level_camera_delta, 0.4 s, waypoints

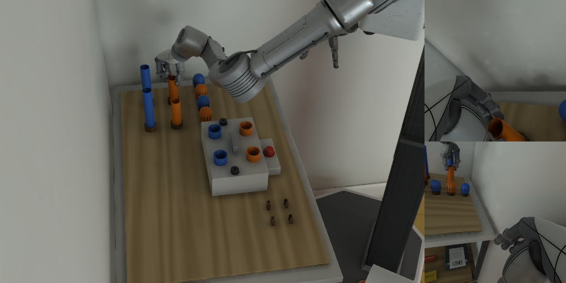R 369 1179 1704, -17 94 -28, -87 -1 49, 104, tips 9 -10 133, 25 112 135, 7 113 135, -11 113 131. L -144 1169 1584, 0 100 0, 77 0 -64, 25, tips 15 -28 134, 26 -70 136, 7 -70 136, -11 -44 71. Base. Camera 2079, -1 68 74, 100 1 0

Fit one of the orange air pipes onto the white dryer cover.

R500500500500500500500t500500500i500500500m500500500r500500500 L500492499500500500482t504464486i497519493m499516492r500500495 B500500500
